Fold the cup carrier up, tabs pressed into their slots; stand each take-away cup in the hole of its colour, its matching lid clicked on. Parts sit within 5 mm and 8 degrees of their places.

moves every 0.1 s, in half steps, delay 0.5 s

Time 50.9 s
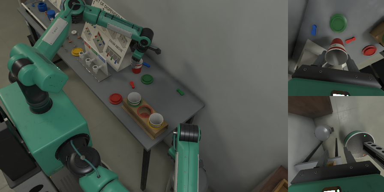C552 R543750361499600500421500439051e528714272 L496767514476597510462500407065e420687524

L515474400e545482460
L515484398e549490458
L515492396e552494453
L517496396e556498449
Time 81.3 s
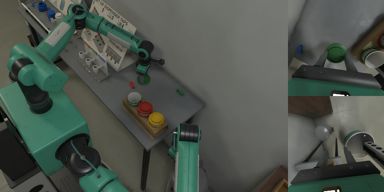C552 R544750361499600500421500439051e529714272 L508774491500600501463501407056e424696525

L482498449
L490500477
hold
hold
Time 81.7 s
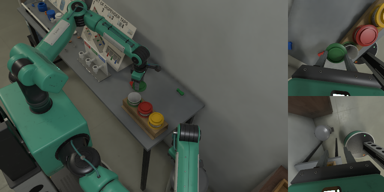C552 R543750362499600500421500439051e529714272 L501766471500600501463501407056e426689522

L496500500
hold
hold
hold
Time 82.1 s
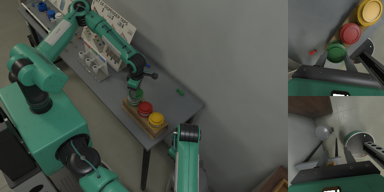C552 R544750361499600500421500439051e529714272 L498765460500600501463501407056e430687519

L492512503
L486528503
L486530503
L490524501
L494520501
L496516500
